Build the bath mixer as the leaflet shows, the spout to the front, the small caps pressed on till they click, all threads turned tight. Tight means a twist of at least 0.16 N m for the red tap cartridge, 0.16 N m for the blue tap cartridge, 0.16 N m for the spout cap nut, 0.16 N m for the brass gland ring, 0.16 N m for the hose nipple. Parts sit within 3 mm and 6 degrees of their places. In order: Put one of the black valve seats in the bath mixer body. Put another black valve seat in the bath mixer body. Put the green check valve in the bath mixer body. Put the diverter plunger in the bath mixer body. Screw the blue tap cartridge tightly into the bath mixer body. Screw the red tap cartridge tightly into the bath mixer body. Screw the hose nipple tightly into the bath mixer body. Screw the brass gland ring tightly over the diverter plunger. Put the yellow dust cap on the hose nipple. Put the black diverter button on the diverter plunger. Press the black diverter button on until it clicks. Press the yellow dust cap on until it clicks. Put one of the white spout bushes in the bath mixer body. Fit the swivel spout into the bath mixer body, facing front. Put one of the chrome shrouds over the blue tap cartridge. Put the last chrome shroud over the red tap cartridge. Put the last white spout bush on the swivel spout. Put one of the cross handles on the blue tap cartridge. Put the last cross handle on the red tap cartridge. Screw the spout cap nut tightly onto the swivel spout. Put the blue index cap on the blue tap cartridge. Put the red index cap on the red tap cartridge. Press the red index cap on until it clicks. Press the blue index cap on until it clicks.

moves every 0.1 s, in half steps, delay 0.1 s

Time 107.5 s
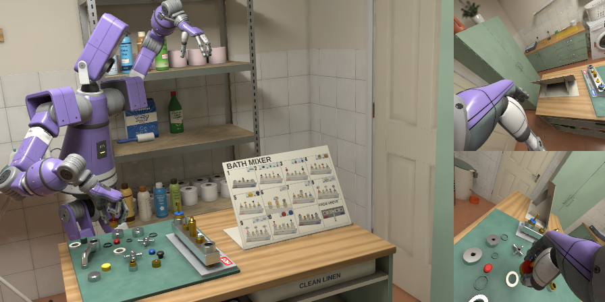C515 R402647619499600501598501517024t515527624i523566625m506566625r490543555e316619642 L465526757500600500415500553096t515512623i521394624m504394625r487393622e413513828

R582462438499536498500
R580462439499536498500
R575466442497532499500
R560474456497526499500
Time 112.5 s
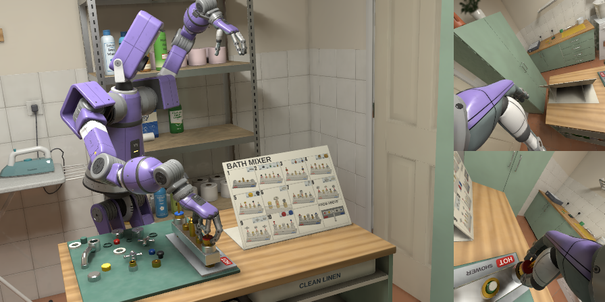C515 R479652583500600500591500459024t515527624i523566625m506565625r490543555e397610636 L501526752500600500416500554096t515512623i521394624m504394625r487393622e449513823

hold
R500500500500528500500
R500500500500556500500
R498500501500572500500
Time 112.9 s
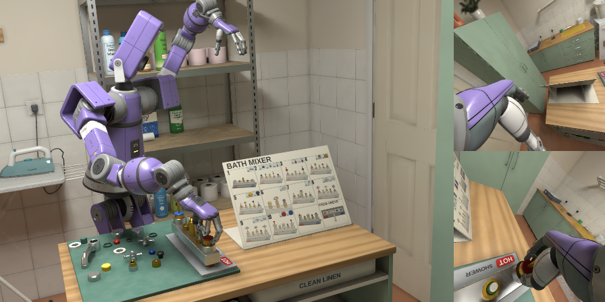C515 R479652583500600500587500451024t515527624i523566625m506565625r490543555e397611636 L501526752500600500416500554096t515512623i521394624m504394625r487393622e449513823

R500498500500574500500
R500496500500552500500
R500494500500528500500
hold
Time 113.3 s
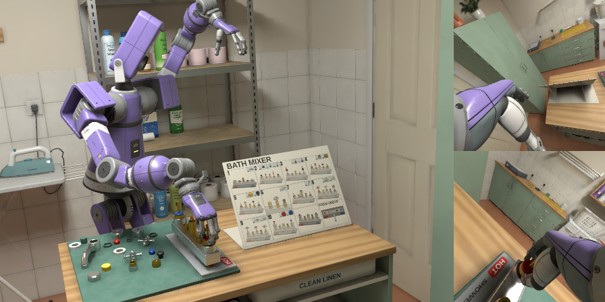C515 R479652583500600500555500416024t514527624i523566625m506566625r490543555e400614640 L501526752500600500416500553096t515512623i521394624m504394625r487393622e449513823

R500492500
hold
Rt503512497i500494499m500493497
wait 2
R500494500
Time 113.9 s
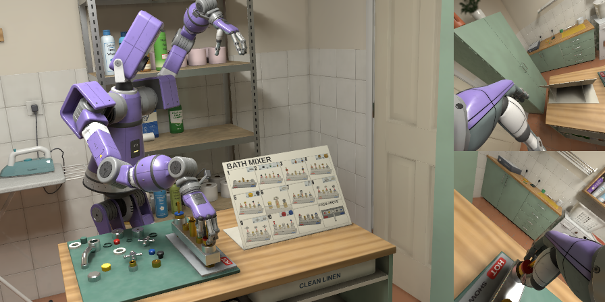C515 R479652583500600500551500414025t515527624i524566625m506566625r490543555e401614641 L501526752500600500416500554096t515512623i521394624m504394625r487393622e449513823

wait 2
R500496500t501506499i499497500m500497499
R500498500t500501500i500501500m500499500
Rt500499500m500501500
R499502498t500499500i500502500m500502500
R502504487t500499500i500502500m500502500
R505504478t500498500i500503500m500503500
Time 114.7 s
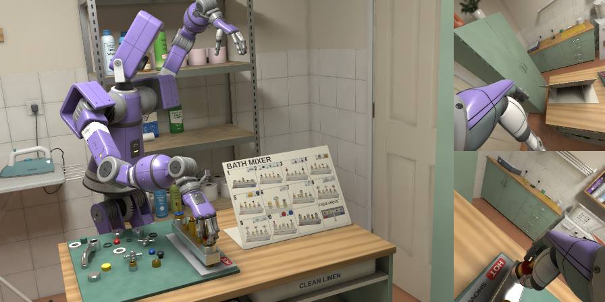C515 R479652583500600500551500414029t515524625i524567626m507567626r490543555e401614641 L501526752500600500416500554096t515512623i521394624m504394625r487393622e449513823

R520502487t500498499i500505500m500506500r500499504
R534502505r500499505
R516502530t501507499r500500507
R485500544t502509499r500499506
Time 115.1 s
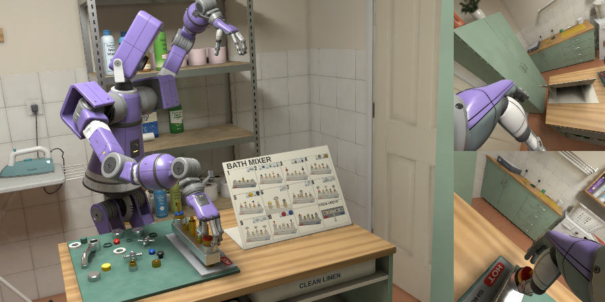C515 R483652581500600501551500414045t513513625i524572626m507573626r490542558e406610641 L501526752500600500416500554096t515512623i521394624m504394625r487393622e449513823

R461504524r500499505
R455500492t500501500r500498504
R452502483i499500500m499495499r500499502
R454502479
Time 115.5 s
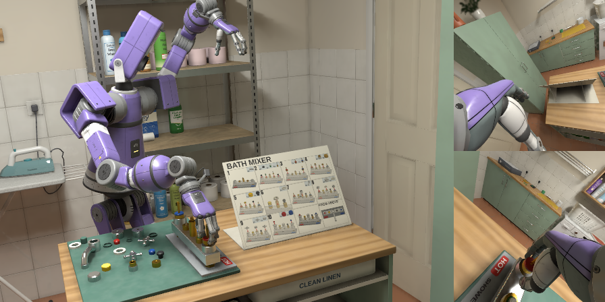C515 R477652586501600500551500414041t515521624i525576626m507578626r490541565e398617641 L501526752500600500416500553096t515512623i521394624m504394625r487393622e449513823

R485502457i498493499
R524500443i499494499m500500499
R539500476i500499499m500501500
R539502518
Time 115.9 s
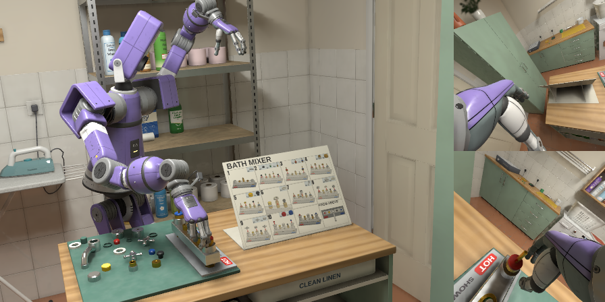C515 R474652577500600500551500414037t515520624i523573625m506573625r490540566e399613639 L500526752500600500416500554096t515512623i521394624m504394625r487393622e449513823

R542500530i500501500
R543498528499500498500
R521498539t509505501
R490498544t508509500
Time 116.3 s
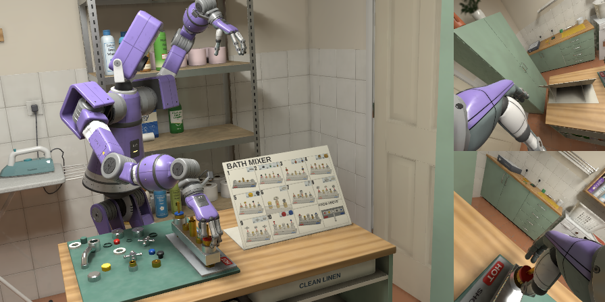C515 R482652581500600500551500414045t509513624i523573625m506574625r490540566e406611641 L500526752500600500416500554096t515512623i521394624m504394625r487393622e449513823

R464502522
R455500492t500501500
R449500482t498499500m500496499
R452502480m500495499
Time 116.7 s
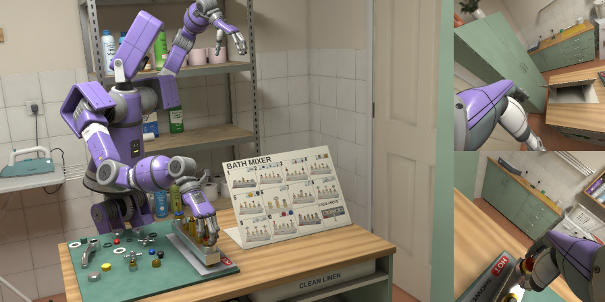C515 R477652586501600500551499414040t517521624i524576626m506577626r490540566e399617642 L501526752500600500415500553096t515512623i521394624m504394625r487393622e449513823

R487502456i499492500
R527500441i499493500m500499500
R541498475i500499500m500501500
R538500519m500501500
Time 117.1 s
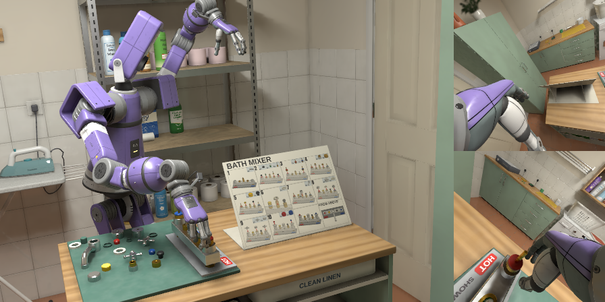C515 R474652577500600500551500414037t515520624i524572626m506572625r490540566e400613639 L501526752500600500416500554096t515512623i521394624m504394625r487393622e449513823

R539500530
R543498528
R523498537t508505500
R490498544t508509500e464534503
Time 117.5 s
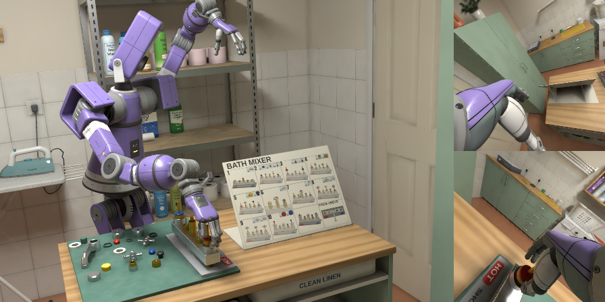C515 R482653581500600500551500414045t510514624i524573625m506573625r490540566e406611642 L500526752500600500416500554096t515512623i521394624m504394625r487393622e449513823

R463502520t503504500
R455500492t499500500
R449500482m499495499
R451500478
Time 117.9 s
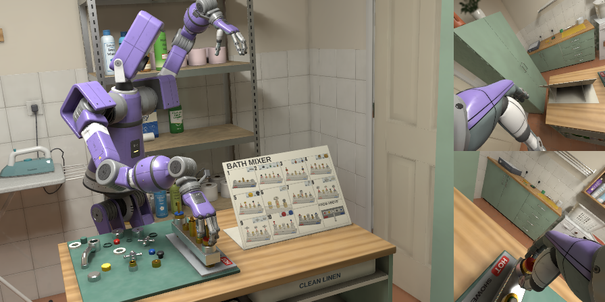C515 R478652586501600500551499414040t517521624i524576626m507578626r490540566e398617641 L501526752500600500415500553096t515512623i521394624m504394625r487393622e449514823

R485502457i498492499
R527500441i499493499
R541498475i500499500m500501500
R538500519
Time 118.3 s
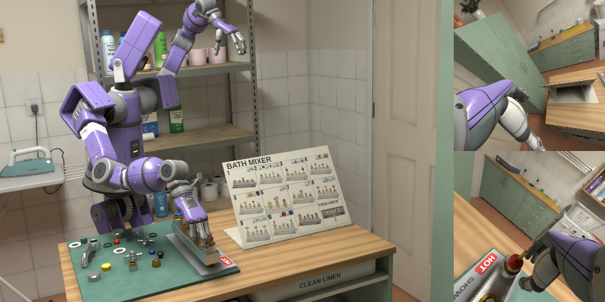C515 R474652577500600500551500414037t515520624i523572625m506573625r490540566e399613639 L500526752500600500416500554096t515512623i521394624m504394625r487393622e449514823

R539500530
R545498527t504501500i500501500
R523498537t507505500
R490498544t507509500
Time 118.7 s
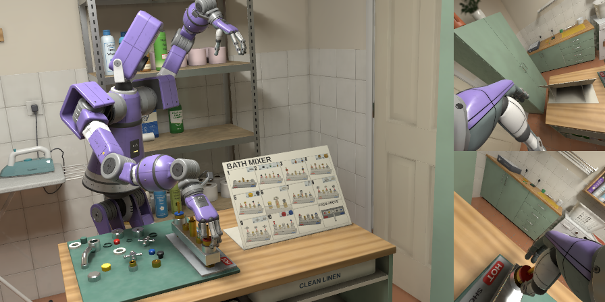C515 R482653581500600500551500414045t510513624i524573625m506574625r490540566e406611641 L500526752500600500416500554096t515512623i521394624m504394625r487393622e449513823

R461502521t503504500
R454500491t500501500
R451500481t499499500m500495499
R454500479m500495499
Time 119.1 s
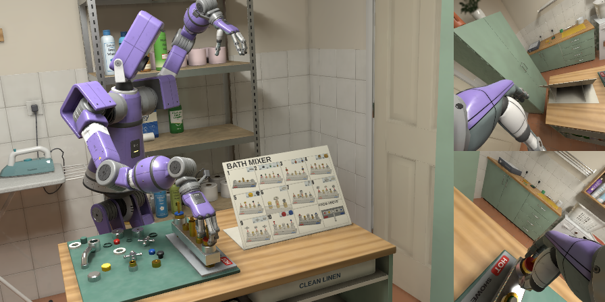C515 R477653586501600500551499414041t516521624i524577626m506577626r490540566e398617641 L501526752500600500415500553096t515512623i521394624m504394625r487393622e449514823

R488502458t499499500i499492499
R526500439i499492499m500500501
R541498475i500498500m500501500
R539500518i500501500
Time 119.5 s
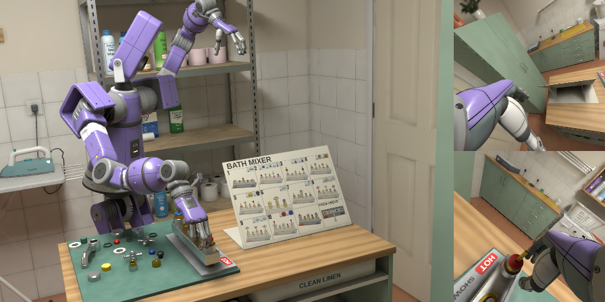C515 R474653577500600500551500414037t515520624i524572625m506573625r490540566e399613639 L501526752500600500416500554096t515512623i521394624m504394625r487393622e449514823

R539500530
R543498528
R523498537t508505500
R490498544t508509500
